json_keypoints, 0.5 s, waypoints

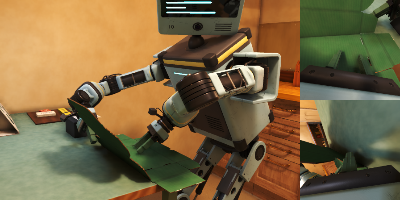R 551 -97 840, 1 78 -63, 8 -63 -77, 0. L 408 14 818, 71 -27 -65, -35 -94 0, 50. Base. Camera 923 895 1205, -53 -83 -19, -84 54 2
{"right": {"points": [550.2, -190.2, 915.6, 550.3, -90.9, 847.5, 552.0, -103.5, 832.1]}, "left": {"points": [322.8, 46.9, 896.1, 395.6, -18.3, 818.1, 420.3, 47.0, 817.8]}, "base": [0.0, 0.0, 0.000]}

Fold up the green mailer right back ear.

{"right": {"points": [507.1, -206.3, 915.6, 528.7, -110.1, 846.6, 528.8, -123.1, 831.4]}, "left": {"points": [324.7, 47.9, 887.4, 395.1, -16.5, 806.7, 419.6, 48.9, 806.0]}}
